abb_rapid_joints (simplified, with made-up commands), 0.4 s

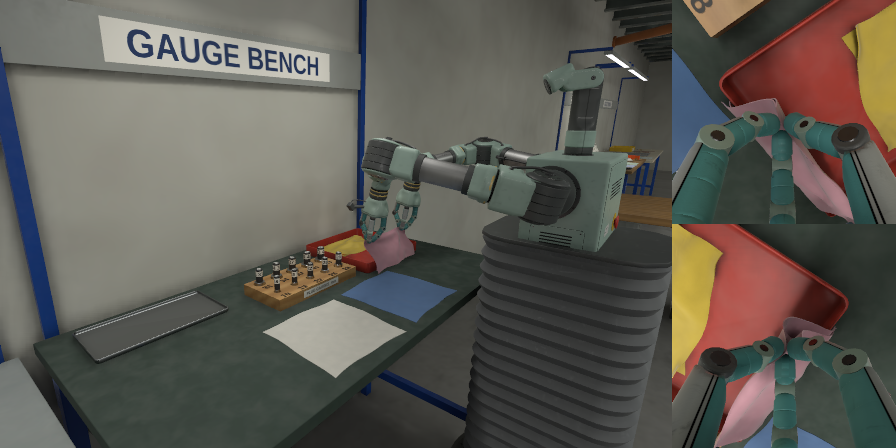R joints 99 22 -104 87 -119 90 39, 593 -98 970, 21 0 -98, -98 0 -21, 4, tips 0 -9 147, 8 7 147, -9 6 147. L joints 104 23 -112 88 -111 81 42, 592 106 969, 21 -1 -98, 98 0 21, 5, tips 0 9 147, 9 -8 147, -9 -7 147. Torso joints 374. Base. Camera -192 1156 1372, 64 -72 -26, -75 -67 0
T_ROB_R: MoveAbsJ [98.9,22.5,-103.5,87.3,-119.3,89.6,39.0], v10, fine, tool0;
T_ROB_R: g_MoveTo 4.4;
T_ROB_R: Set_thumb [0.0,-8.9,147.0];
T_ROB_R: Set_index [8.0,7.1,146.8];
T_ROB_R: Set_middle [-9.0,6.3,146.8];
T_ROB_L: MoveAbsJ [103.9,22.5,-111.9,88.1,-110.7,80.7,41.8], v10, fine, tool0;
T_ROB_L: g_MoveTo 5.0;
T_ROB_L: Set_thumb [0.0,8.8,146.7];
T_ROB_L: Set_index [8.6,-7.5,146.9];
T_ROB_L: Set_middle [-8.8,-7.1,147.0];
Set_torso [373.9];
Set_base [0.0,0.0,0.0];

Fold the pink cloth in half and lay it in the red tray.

T_ROB_R: MoveAbsJ [96.8,20.8,-103.8,82.0,-120.9,86.6,37.6], v80, fine, tool0;
T_ROB_R: g_MoveTo 0.0;
T_ROB_R: Set_thumb [0.0,-4.0,144.0];
T_ROB_R: Set_index [8.4,5.2,146.7];
T_ROB_R: Set_middle [-8.3,5.1,147.1];
T_ROB_L: MoveAbsJ [101.4,20.9,-112.1,82.9,-112.4,78.0,41.1], v80, fine, tool0;
T_ROB_L: g_MoveTo 0.0;
T_ROB_L: Set_thumb [0.0,4.1,144.0];
T_ROB_L: Set_index [9.0,-5.0,146.8];
T_ROB_L: Set_middle [-8.0,-5.0,146.9];
